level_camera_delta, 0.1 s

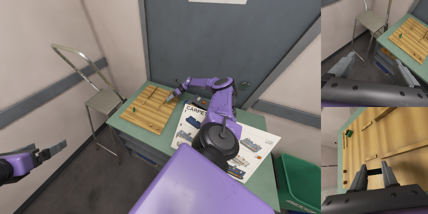R 67 624 633, -72 69 -12, 36 51 78, 36. L -406 380 145, -11 67 73, 99 0 15, 94. Base. Head -49 49. Camera 707, 0 75 66, 100 0 0

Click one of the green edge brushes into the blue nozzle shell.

R544499507500516500464 L500500500 B500500500
